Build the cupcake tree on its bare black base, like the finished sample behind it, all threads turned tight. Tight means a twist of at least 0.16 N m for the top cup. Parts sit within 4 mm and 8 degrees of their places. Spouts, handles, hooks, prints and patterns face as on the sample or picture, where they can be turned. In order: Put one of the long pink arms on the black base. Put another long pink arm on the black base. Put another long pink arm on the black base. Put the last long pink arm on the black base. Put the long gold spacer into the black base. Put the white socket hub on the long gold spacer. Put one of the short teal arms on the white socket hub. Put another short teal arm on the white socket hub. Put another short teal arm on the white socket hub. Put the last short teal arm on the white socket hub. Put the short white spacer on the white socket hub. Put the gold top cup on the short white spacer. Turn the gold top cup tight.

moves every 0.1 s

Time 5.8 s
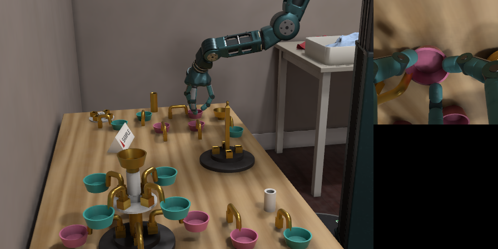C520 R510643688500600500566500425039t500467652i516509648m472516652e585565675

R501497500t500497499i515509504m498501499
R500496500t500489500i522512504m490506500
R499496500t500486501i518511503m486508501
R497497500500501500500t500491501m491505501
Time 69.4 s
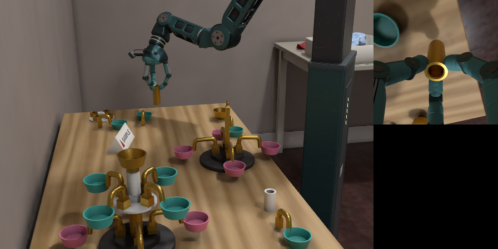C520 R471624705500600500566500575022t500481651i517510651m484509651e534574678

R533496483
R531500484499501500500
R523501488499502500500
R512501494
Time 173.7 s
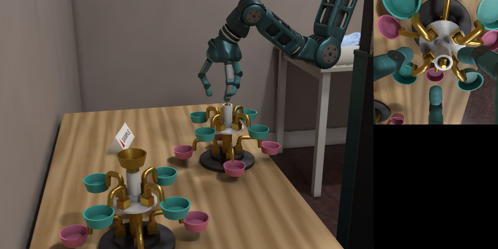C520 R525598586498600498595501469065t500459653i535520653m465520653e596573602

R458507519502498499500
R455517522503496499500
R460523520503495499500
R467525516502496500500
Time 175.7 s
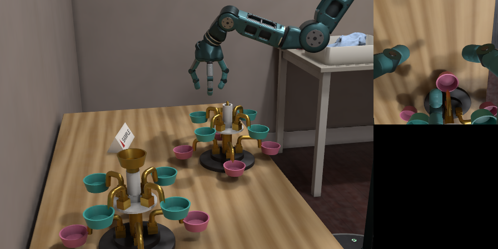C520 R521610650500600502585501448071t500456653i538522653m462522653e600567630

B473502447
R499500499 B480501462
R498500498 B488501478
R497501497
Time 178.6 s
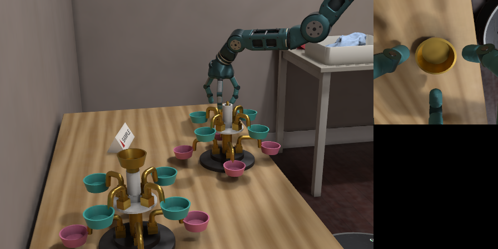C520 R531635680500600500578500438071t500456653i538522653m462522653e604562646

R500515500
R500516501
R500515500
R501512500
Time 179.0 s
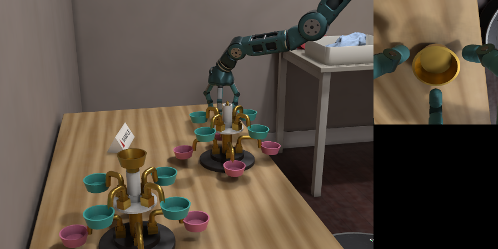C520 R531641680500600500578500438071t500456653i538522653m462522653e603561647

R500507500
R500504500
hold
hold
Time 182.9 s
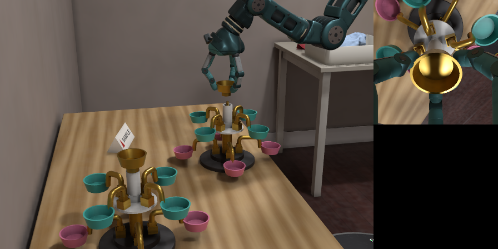C520 R529593585500600500600500507047t500469651i528516652m472516652e603561610

R501503490
R500501497
R500500501499500500500
R500500501
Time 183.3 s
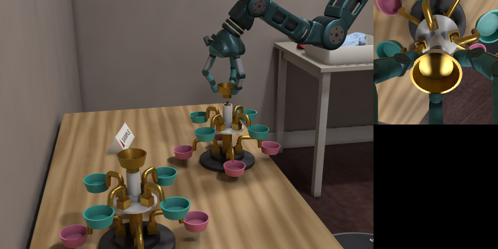C520 R529594584500600499600500508047t500469651i528516652m472516652e603561609

hold
R500500500
R501501500
R501502500
R501503501
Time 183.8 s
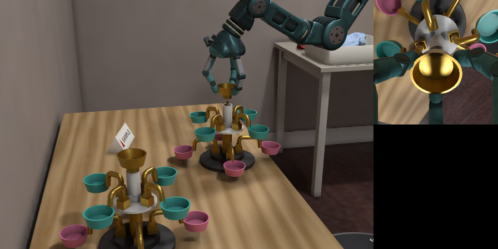C520 R529594584500600499600500508047t500469651i528516652m472516652e604561609

R501504501
R501504501
R501504500
R500504500
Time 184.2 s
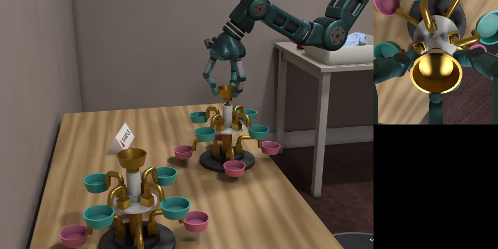C520 R529596584500600499600500508047t500469651i528516652m472516652e604562610

R500505500
R500505500
R500504500
R500503500
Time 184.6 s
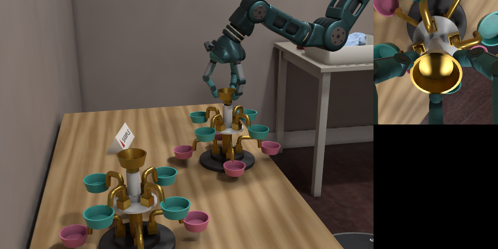C520 R529598584500600499600500508047t500469651i528516652m472516652e605562610

hold
hold
R500500500500522499500t500512496i483490493m517491493
R500500500500545499500t500511497i485491494m515492494
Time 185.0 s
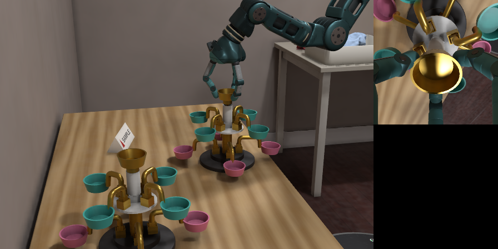C520 R529598584500600499600500498047t500469651i528516652m472516652e604562609

R500500500500555499500t500510497i486492495m514492495
R500500500500555500500t500509497i487493495m513493495
R500500500500556500500m513493496
R500500500500556499500t500508498i488493496m512493496
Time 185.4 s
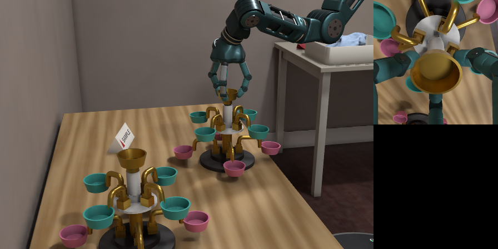C520 R529598584500600498560499420047t500469652i528516652m472516652e599555602

R499500500500556499500
R499500500500552499500t500506498i491495497m509495497
R500499500500533500500t500502499i497498499m503498499
R500499500500509500500t500499500i501500500m499500500
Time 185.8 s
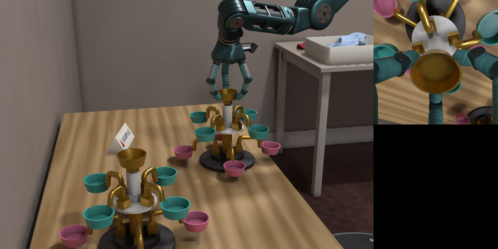C520 R530598584500600499506499400049t500469652i529517652m471516652e590545598

R500499499500479500500t500499500m499501500
R500499499500456500500t500498500i501501500m499501500
R501500500500444501500t500498500i501501500m498501500
R500500500500443501500t500495500i504503500m495503500
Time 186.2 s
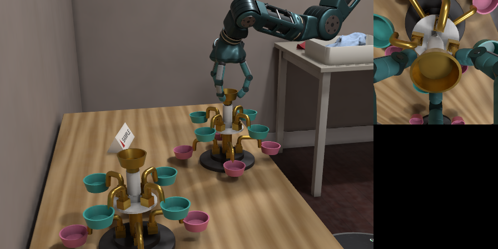C520 R529598584500600498554498416053t500466652i530517652m470517652e596553600

R500500501500443501500t500494500i505503500
R500500501500442501500i503502500
R500501501500442501500i502501500
R500500501500447501500t500502500i498499500m502499500
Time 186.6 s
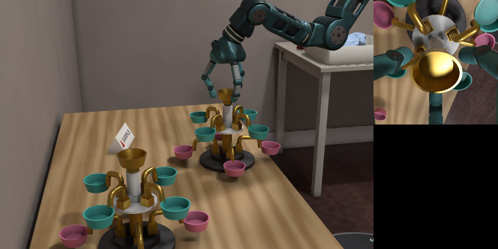C520 R529598584500600499600500493063t500460652i534520652m466520652e604561608

R500499501500466501500t500509500i493496500m507496500
R500500501500491500500t500511500i490494500m510494500
R500501500500521499500t500501500i498499500m502499500
R501501499500544499500t500503499i496497499m505497499
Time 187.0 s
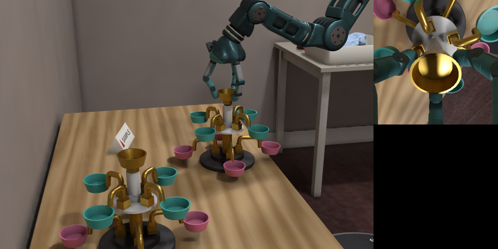C520 R530598584501600499600499492051t500466652i529516652m470517653e604562609

R500500499500555500500t500507497i492495497m510494496
R499499500500557500500t500509497i489494496m512493496
R499499500500558500500m509495497
R499499500500558499500t500507498m509495497
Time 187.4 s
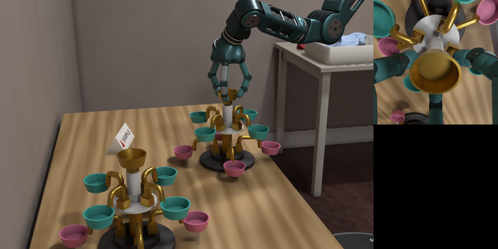C520 R530599584500600498562499422047t500468651i528516652m473516652e599556602

R499498500500558499500
R499498500501554499500t500505498i492495497m507496497
R500498501501534500500t500502499i497498499m502499499
R500498501500509500500t500499500i501500500m499500500
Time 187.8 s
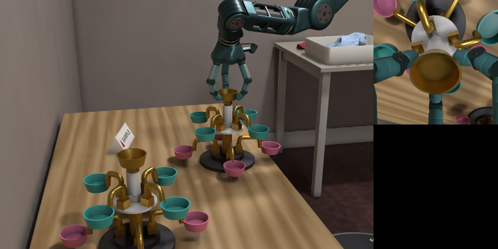C520 R530599584500600499506499400049t500468651i529517652m472516652e590545597

R500498500499479500500t500499500m499501500
R500499500499456500500t500498500i501501500m498501500
R501500500500445500500t500498500i501501500m498501500
R501500500500442501500t500495500i504502500m495503500
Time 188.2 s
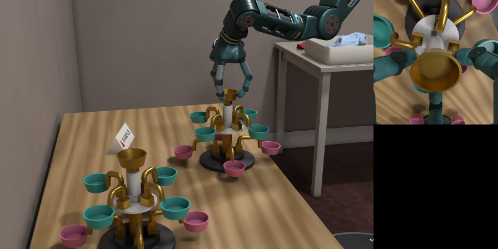C520 R529598584501600498553498416053t500465652i530517652m470517652e596552600

R500501500500442501500t500495500i504502500
R500501501500443501500t500496501i504502500
R500500501500443501500
R501500501500446501500t500502500i497499500m502499500
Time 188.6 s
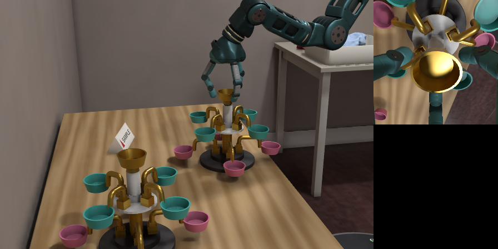C520 R529598584501600499600499492063t500460652i535520652m466520652e604561608

R500500502500466501500t500508500i492495500m507496500
R500500501500491501500t500512500i490494500m510494500
R500500500500521500500t500502500i498499500m502499500
R500501499500543499500t500503498i495497498m506497498
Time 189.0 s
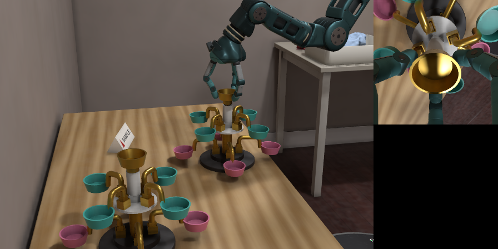C520 R530598584500600499600500501049t500467653i528516653m471517653e605562609

R500500499500555499500t500507497i491495496m510494496
R500499500500558500500t500508497i489494496m512493496
R500499500500558500500m510494497
R500499500500558499500
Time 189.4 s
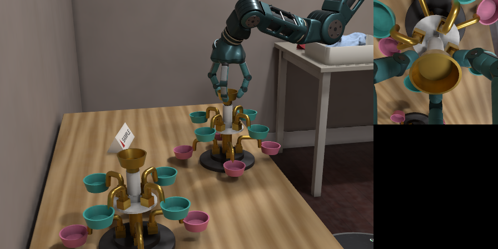C520 R530599584500600498570499428047t500468651i527516652m472516652e599556602

R499498500500558499500
R499498500501553499500
R499498500501535500500
hold
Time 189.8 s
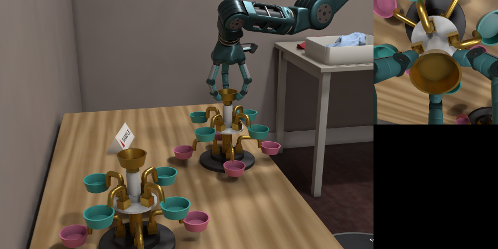C520 R530599584500600499505499400047t500468651i528516652m472516652e590544597

hold
hold
Rt500503499i494497498m505497498
R499497500500496500500t500499500i499500500m501500500
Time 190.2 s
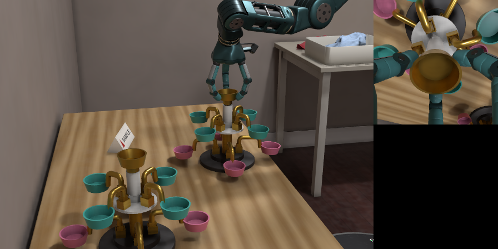C520 R530599584500600499505499400048t500468651i528516652m472516652e589544597

R499497500500477500500i501500500m499500500
R500498500500456500500t500499500i501500500m498501500
R502499501500445500500t500499500i500500499m498501500
R501500501500443501500t500498500i501501499m497501500
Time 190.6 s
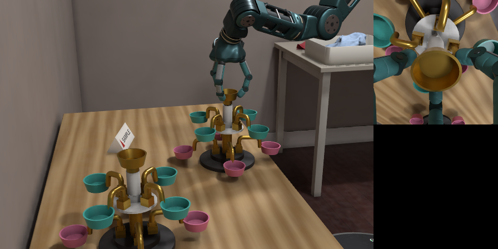C520 R529598584501600499554498416053t500466652i530518653m470517652e596552600

R501500501500442501500t500494500i505503499m496503500
R500501500500442501500i505503500
R500501501500443501500i503502500m497502500
R500501501500446501500t500502501i498499501m502499501
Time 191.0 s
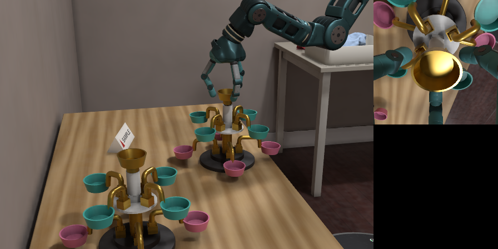C520 R529598584500600499600500493063t500460652i535520652m466520652e604561608

R500500501500466501500t500508501i492495501m508495501
R500500501500491500500t500511500i490494500m510494500
R501500500500521499500t500502500i497498499m503498499
R501500500500544499500t500504499i495497498m507496497
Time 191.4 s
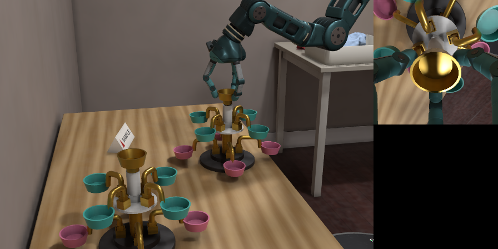C520 R530598584500600499600499492051t500466653i529517652m471517653e604562609

R500500500500555499500t500507497i491495496m512493495
R499499500500557500500t500510496i489494496m513492495
R499499500500558500500t500509497
R499499500500558500500i491495497
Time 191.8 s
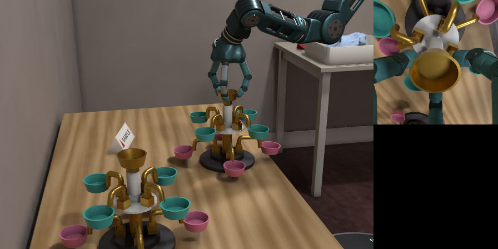C520 R530598584500600498562498421048t500467652i527516652m472516652e599556602

R499499500501557499500m512493496
R499498500501554499500t500506498i493496498m509494497
R499498501500535499500t500502499i498499499m503498499
R499499501500509500500t500499500i501500500m499500500
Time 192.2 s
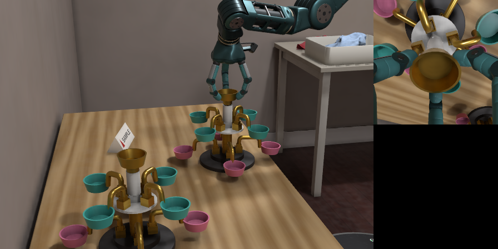C520 R529598584500600499505499400049t500466652i528516652m472516652e589544597

R499499501499479500500t500499500m499501500
R500499500499456500500t500498500i501500500m498501500
R501499500500445501500t500498500i501501500m498501500
R501500500500442501500t500495500i504502500m495503500
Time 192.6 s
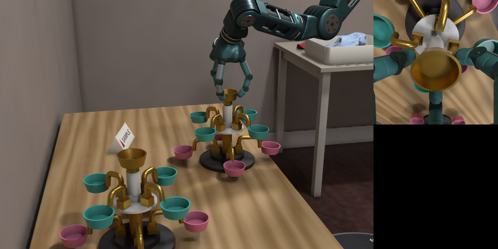C520 R529598584500600498553498415054t500464652i531518652m470517652e596552600

R500501501500442501500i505503500
R500501501500442501500i504502500
R500500501500442501500m498501500
R500500501500447501500t500502500i498499500m502499500
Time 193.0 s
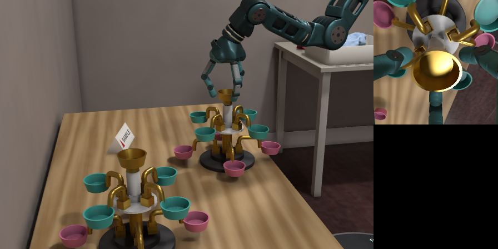C520 R529598584500600499600499493063t500460652i535520652m466520652e604561608

R500500501500466501500t500508500i492496500m508496500
R500500501500491501500t500511500i490494500m510494500
R500500500500521500500t500501500i499499500m501499500
R500501500500544499500t500502499i495497498m505497498
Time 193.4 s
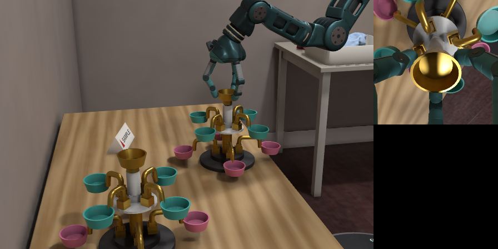C520 R529598584500600499600500501051t500467652i529517653m470517653e605562609

R500500499500555499500t500506498i491495496m510494496
R500499499500557499500t500509498i488493496m512493496
R499499500500558500500t500508498i491495497
R499499500500558500500
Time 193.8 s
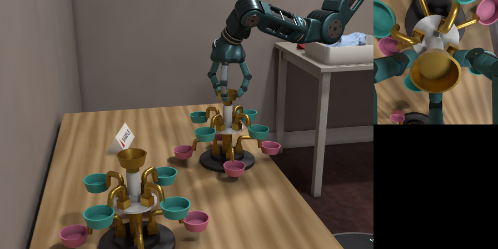C520 R530598584500600498562499422048t500467652i527516651m472516652e599556602

R499498500500558499500
R499498500500554499500t500506498i493496498m508495497
R499498500501535499500t500502499i498499499m503498499
R499498500501510499500t500499500i501500500m499500500
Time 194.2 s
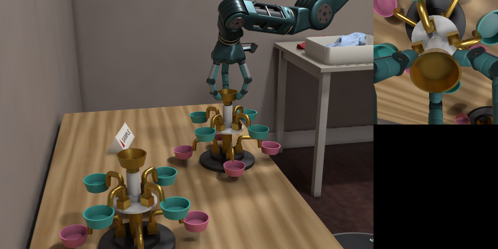C520 R529598584500600499506499400049t500466652i528516652m472516652e590545597

R499499500500479500500t500499500m499501500
R500499500499456500500t500498500i501501500m498501500
R501500501500445500500t500498500i501500500m497502500
R501500501500443501500t500496500i503502500m495503500
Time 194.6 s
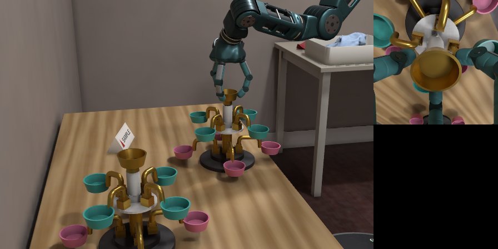C520 R529598584500600499562499422055t500464652i531518652m469518652e596552600

R501500501500443501500t500496500i504502500
R500500501500442501500
R500500501500442501500
R500500501500447501500t500502500i498499500m502499500
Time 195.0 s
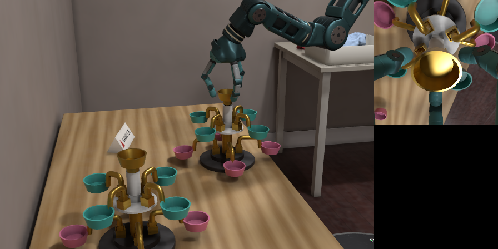C520 R529598584500600499600500493062t500461652i534520652m466520652e604561608

R500500501500466501500t500508500i493496500m507496500
R500501501500491500500t500511500i490494500m510494500
R500501500500521499500t500502500i497498500m503498500
R500500499500544499500t500503499i494497498m507496498
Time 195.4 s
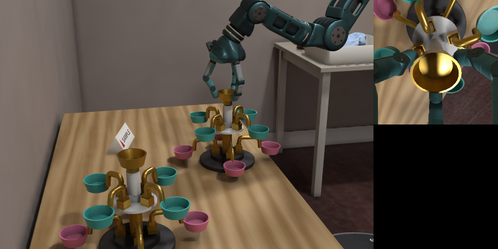C520 R529598584500600499600499492051t500467652i529517653m470517653e604562609

R500500499500555499500t500507497i490494496m511493495
R500499499500557500500i489494496
R500499500500558500500
R499499500500559499500
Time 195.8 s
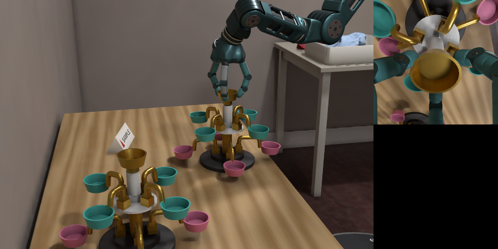C520 R530599584500600498562498422048t500468651i528516652m472516652e599556602

R499498499501558499500
R499498500501554499500
R499498500501535500500
R499498500500514500500
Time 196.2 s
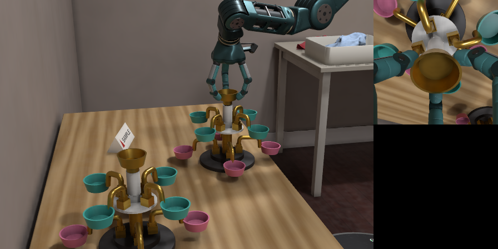C520 R530599584500600499507499400048t500468651i528516652m472516652e590545597

hold
hold
Rt500505499i492495497m507496498
R499498500500496500500t500502499i497498499m503499499
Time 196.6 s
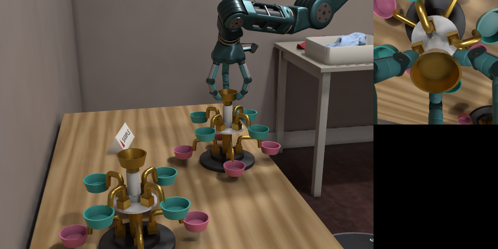C520 R530598584500600499505499400049t500468652i529517652m472516652e589544597

R499498500500477500500t500499500i501500500m499500500
R499498500500456500500t500499500m499501500
R501499500500445501500t500498500i501500500m498501500
R501499500500442501500t500498500i501501500m498501500
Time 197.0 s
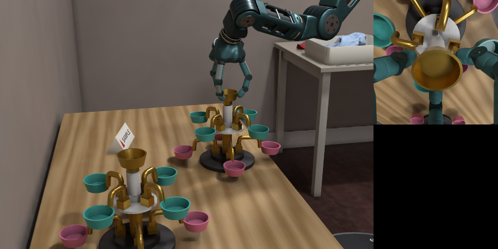C520 R529598584500600498554499416053t500466652i531518652m470517652e596552600

R501500501500442501500t500496500i503502500m496502500
R500500501500443501500t500496500i504502499m496502500
R501501501500443501500t500496501i503502500
R500501501500446501500t500502501i497498500m502499501
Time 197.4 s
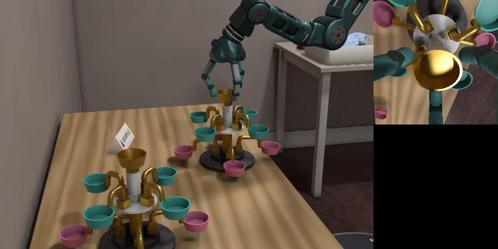C520 R529598584500600498600500493062t500461652i535520652m467519652e604561608

R500501501500466501500t500509501i491495501m507496501
R500500501500491500500t500511500i490494500m509495500
R501500500500521499500t500504499i496498499m504498499
R500500500500544499500t500504497i494497497m508496497
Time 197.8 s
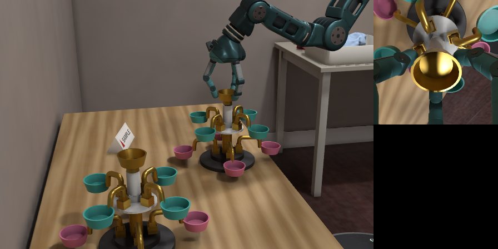C520 R529598584500600498600499492050t500467653i529517653m470517653e604562609

R500500500500555499500t500508496i490494495m513493495
R500499500501557500500t500509497
R500499500501558500500
R499499499500558500500
